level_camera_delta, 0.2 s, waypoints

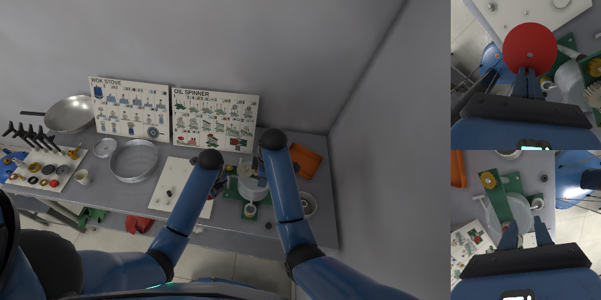R 135 713 384, 0 100 0, -20 0 -98, 35. L -44 778 360, -1 100 0, 80 0 60, 7. Base. Camera 951, 0 81 58, 100 0 0

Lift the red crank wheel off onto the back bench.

R494492532500505500500 L519536471500515500493 B500500500
